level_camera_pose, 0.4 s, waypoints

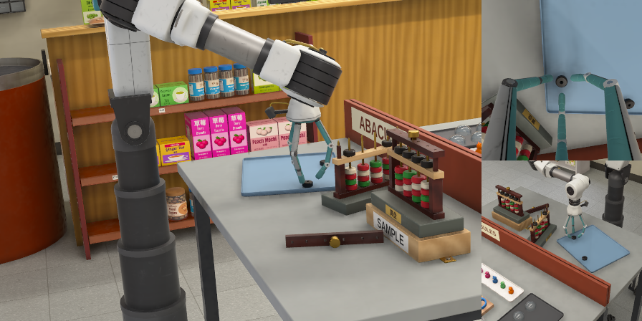R 122 585 1856, 0 100 0, 50 0 87, 43, tips 0 -28 200, 24 14 200, -24 14 199. Base. Camera 1468, -2 28 96, 100 8 0
R530646714500600500550500587043t500500500i500500500m500500500 B500500500

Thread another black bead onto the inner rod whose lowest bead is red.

R531650714500600500550500587034t500506500i495497500m503498501
